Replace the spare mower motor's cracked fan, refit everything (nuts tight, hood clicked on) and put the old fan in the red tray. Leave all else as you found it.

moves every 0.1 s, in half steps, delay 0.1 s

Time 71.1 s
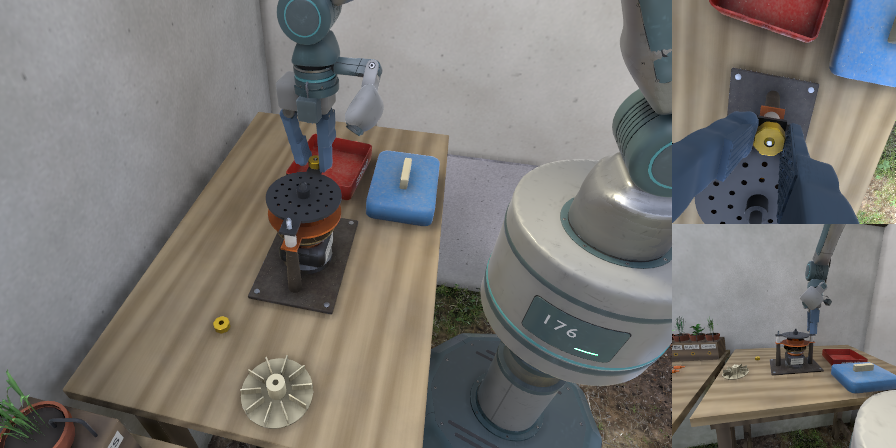C544 R493616407504600498594496467024e565494389

R500494513500384500500
R498494512500384500500
R495496509499394502500
R494496508499412502500
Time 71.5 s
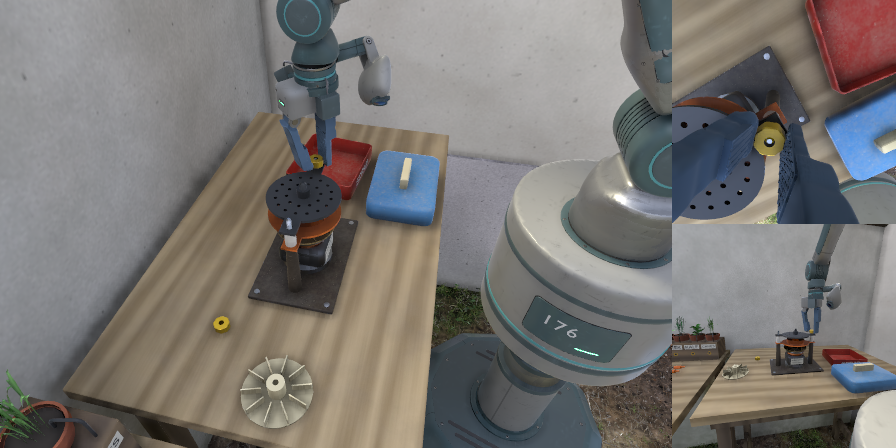C544 R492616409504600502586495551024e565494389

R496496505502442501500
R500498503502474501500
hold
hold
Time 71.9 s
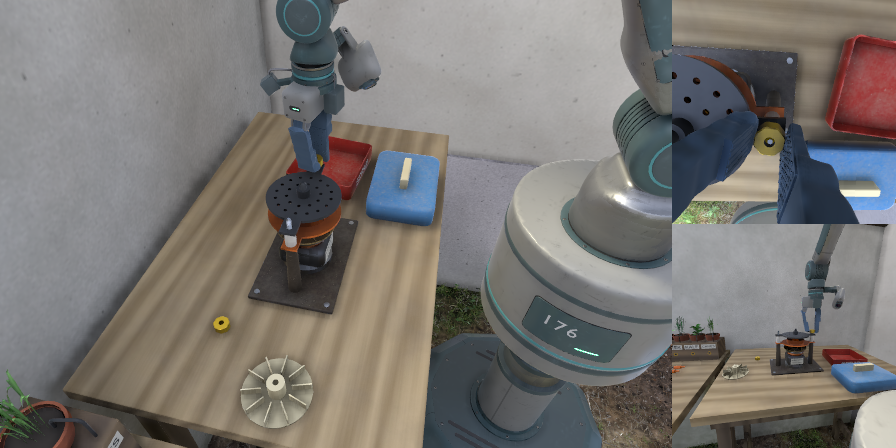C544 R491615410502600504545495589024e565494389

hold
R503476500
R504458498500502500500
R509454492500510500500
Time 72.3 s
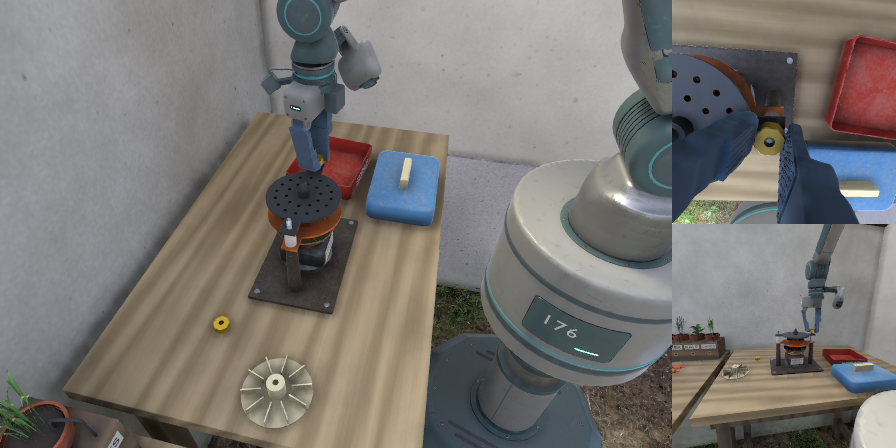C544 R491614410502600504545496589024e566494389

R518462481500522500500
R537468458498550499500
R554474433500578500500
R565488419500594500500
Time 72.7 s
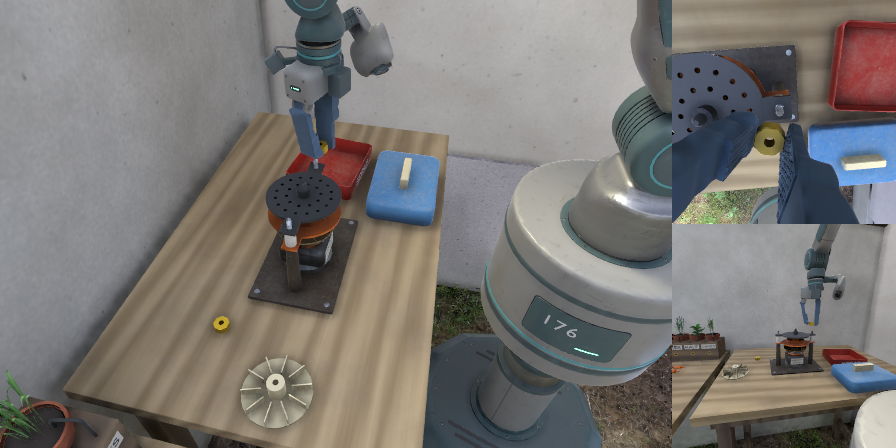C544 R495606405502600503562496578024e573490386

R568504413498598499500
R566524415498600499500
R566544415498600499500
R562568424498590499500
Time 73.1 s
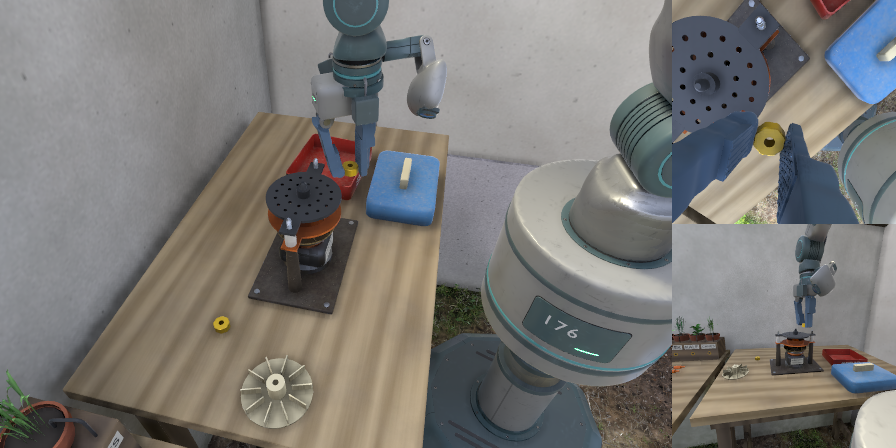C544 R507606389503600502596496527024e583486380

R553586435497578500500
R542602449497562500500
R533610460497548500500
R523614472497532500500
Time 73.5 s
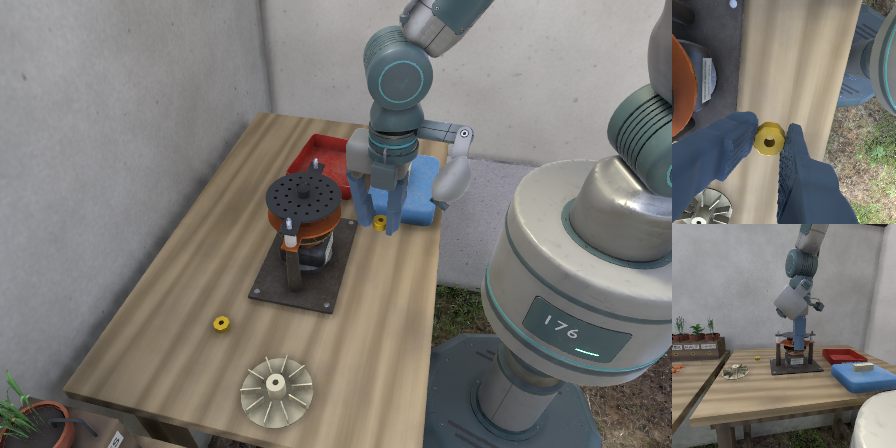C544 R519625372504600499591496459024e578487376

R515608484499520502500
R511588493499510502500
R505564497499504502500
R503540500
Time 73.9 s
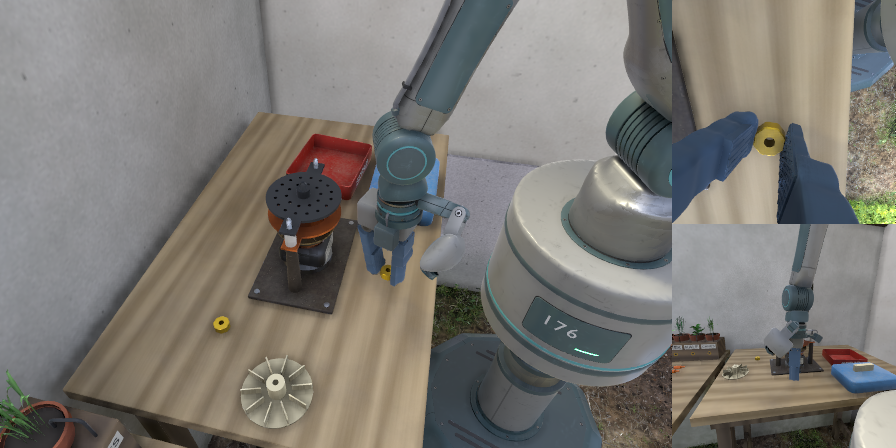C544 R523648368504600498583495444024e560497373

R503526500
R504516501
R502510501
hold
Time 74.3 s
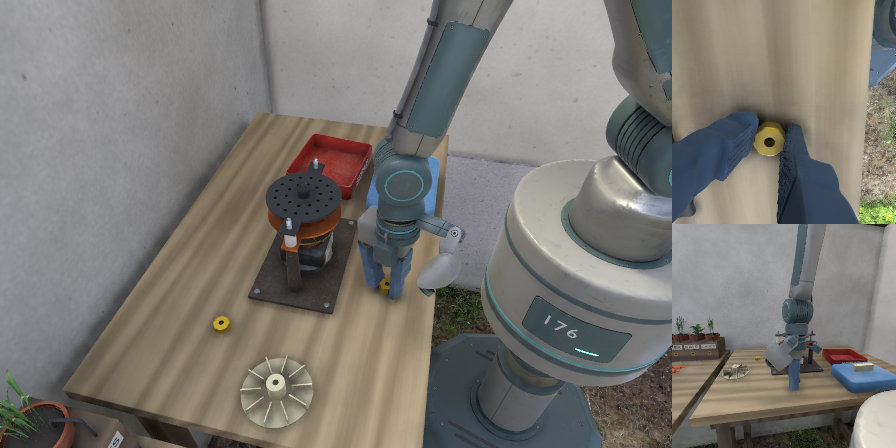C544 R523655368503600497582496444024e553501372

hold
R502504501500500500514
hold
hold
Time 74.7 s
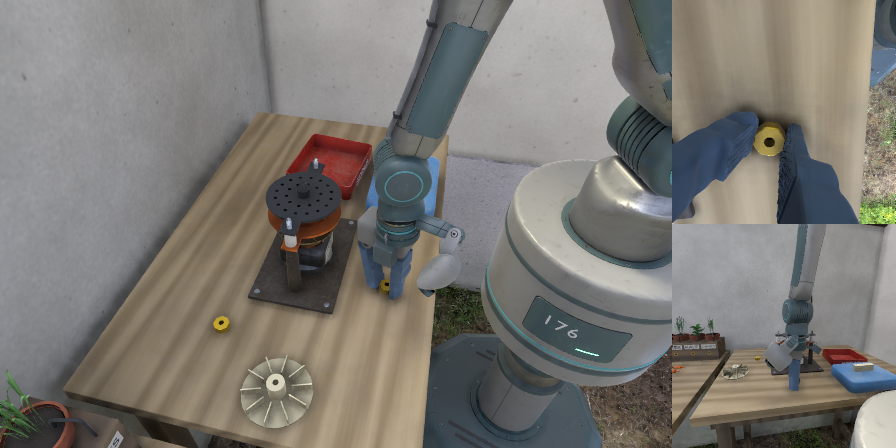C544 R523656368504600497582495443024e553501372

hold
R503502500
R504500498
R507488498
R507472498
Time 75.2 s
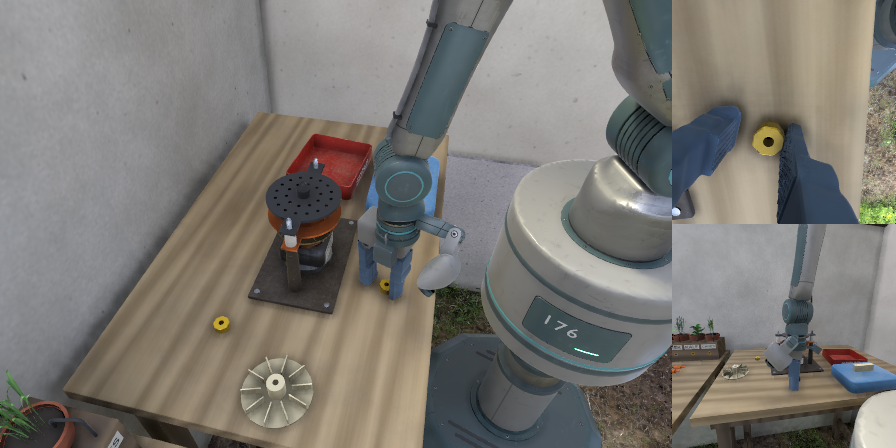C544 R523655368504600497582495443038e553501372

R503446500
R502422501500502500500
R497402503500504500500
R493392505500508500500
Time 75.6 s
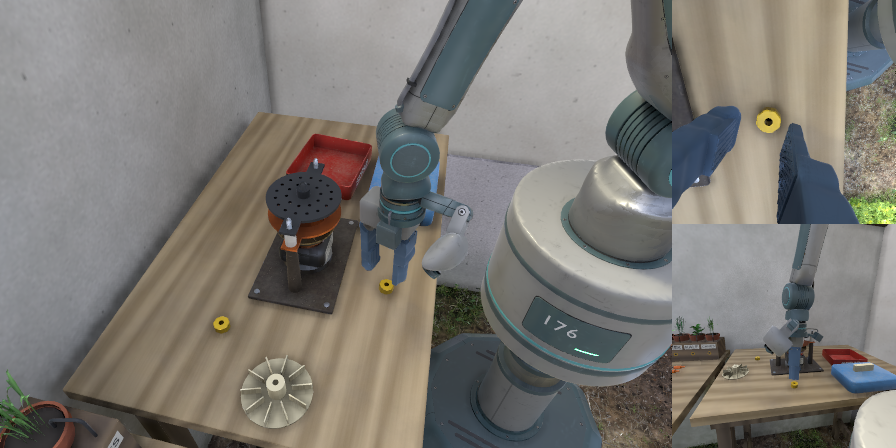C544 R523642368503600497582496443038e563495373

R487388507500514500500
R478388511501520498500
R466392516503532500500
R451400522502544501500
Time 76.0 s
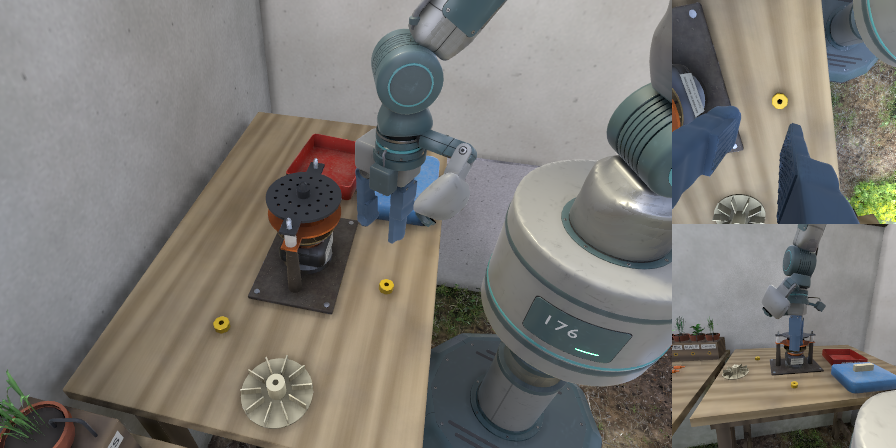C544 R520621369503600497576496435038e582486375

R436416531502558501500
R419436540503572500500
R406462543503582500500
R401488546504586501500
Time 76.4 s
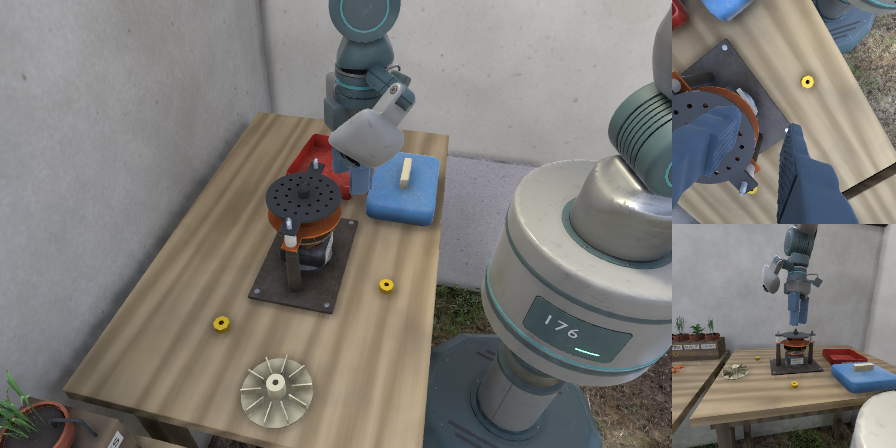C544 R504602377501600498535498406038e585485377

R412508542504580501500
R432518533504564501500
R457526522503540503500
R480532512500518503500
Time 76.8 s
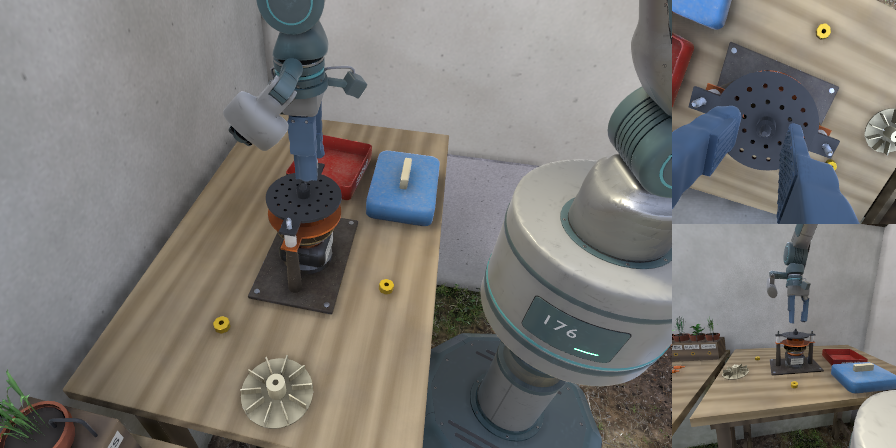C544 R486605384501600500482500402038e570491380

R496536505500506503500
R502540501
R503538500
R503528500
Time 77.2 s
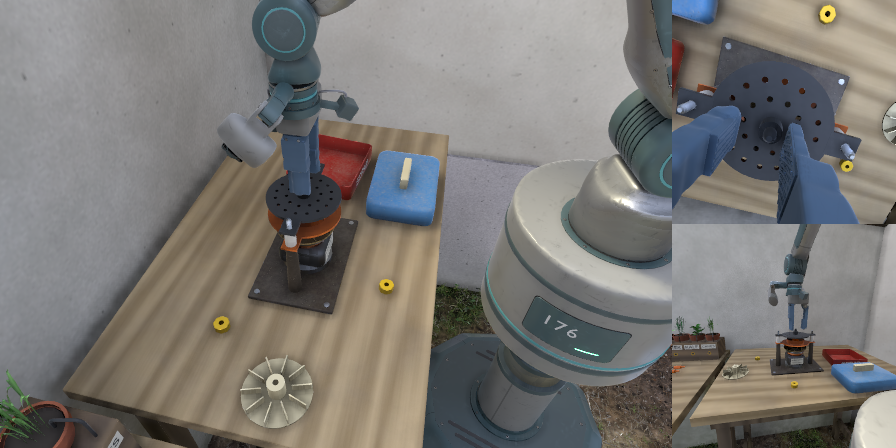C544 R485612385500600500477500403038e564494381

R502516501500500500500
R502508504
R503504505
hold
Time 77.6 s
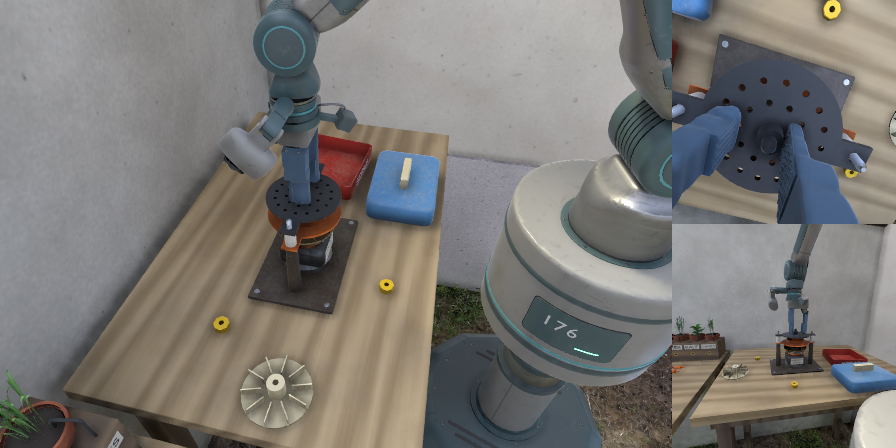C544 R484617386500600500477500403038e561496381

R504500501
hold
hold
R504500501500500500462
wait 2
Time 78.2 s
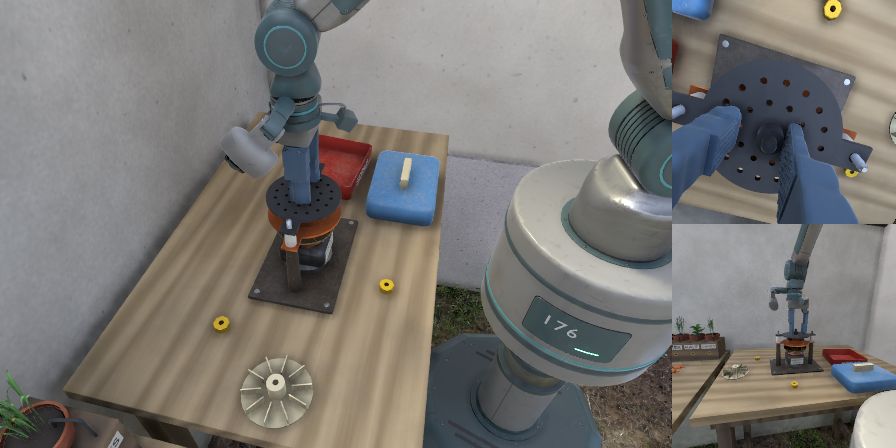C544 R484617386500600500477500403037e561496381

hold
hold
hold
R504492501
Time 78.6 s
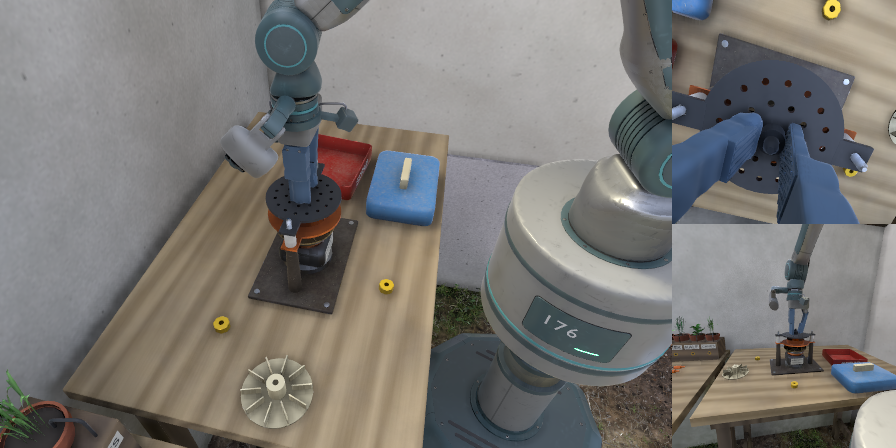C544 R484617386500600499477499403020e562496381

R504474501
R503456500
R503446500
R498452506
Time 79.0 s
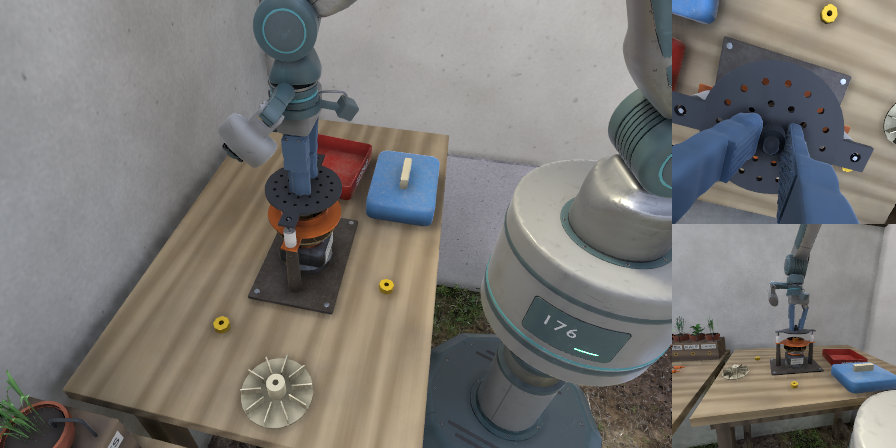C544 R485611386500600500477500403020e564494381

R485466516
R464478535
R445484556
R432492568
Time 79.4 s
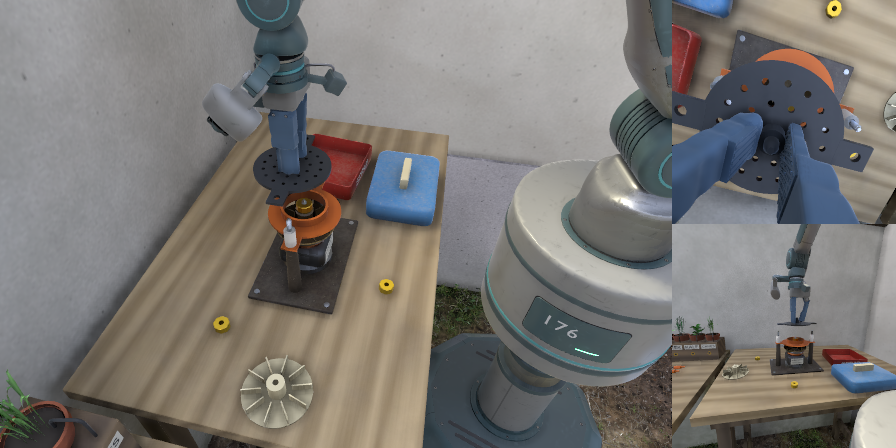C544 R480605390500600500477500403020e564494382

R426504576
R425522573
R429542569
R437562562
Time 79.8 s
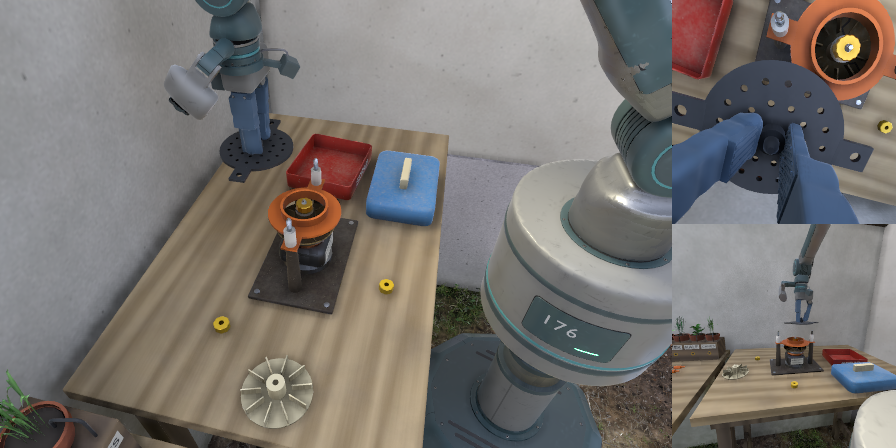C544 R462608407501600499477500403020e550504389

R449580554
R459592541
R469600532
R478602524
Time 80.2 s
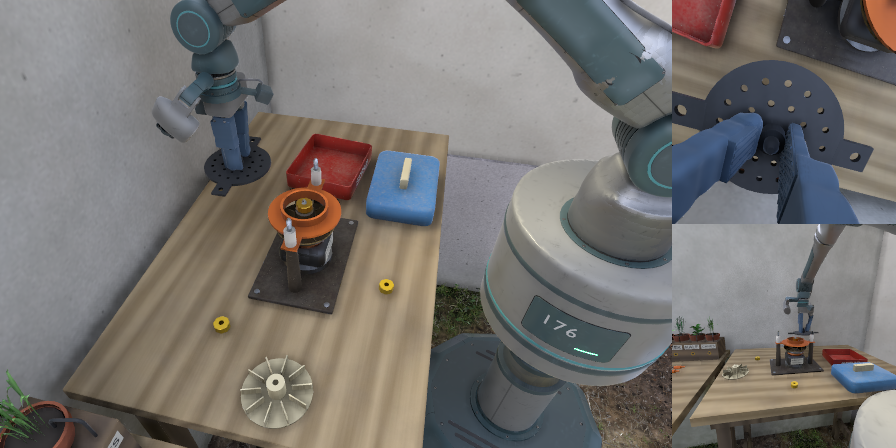C544 R451626418501600500477500403020e536520396

R487602516
R494588508
R499566502
R500544500
